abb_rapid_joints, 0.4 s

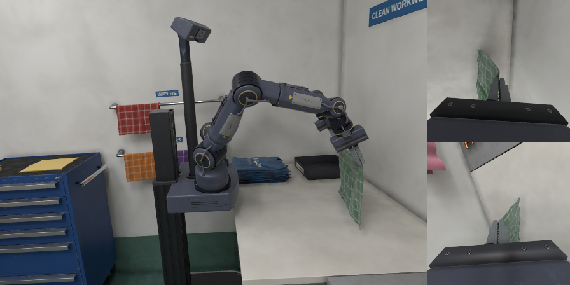R joints 30 29 33 84 -43 47 -66, 604 -325 1097, 47 1 -88, -87 19 -46, 2. L joints -15 48 12 65 -35 50 -63, 664 21 1099, 44 -16 -88, 88 -11 46, 2. Torso joints 578. Base. Camera 119 -1312 1420, -3 97 -22, 100 2 -7
T_ROB_R: MoveAbsJ [30.0,28.6,32.5,84.0,-42.5,47.0,-65.9], vmax, fine, tool0;
T_ROB_R: g_MoveTo 2.0;
T_ROB_L: MoveAbsJ [-15.0,47.7,11.6,65.3,-35.2,50.1,-63.4], vmax, fine, tool0;
T_ROB_L: g_MoveTo 1.8;
Set_torso [577.6];
Set_base [0.0,0.0,0.0];

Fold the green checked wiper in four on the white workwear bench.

T_ROB_R: MoveAbsJ [32.5,26.0,30.9,95.2,-45.1,38.7,-61.7], vmax, fine, tool0;
T_ROB_R: g_MoveTo 0.1;
T_ROB_L: MoveAbsJ [-14.7,44.5,9.2,78.2,-37.4,41.5,-58.2], vmax, fine, tool0;
T_ROB_L: g_MoveTo 0.0;
Set_base [-0.1,0.1,0.0];
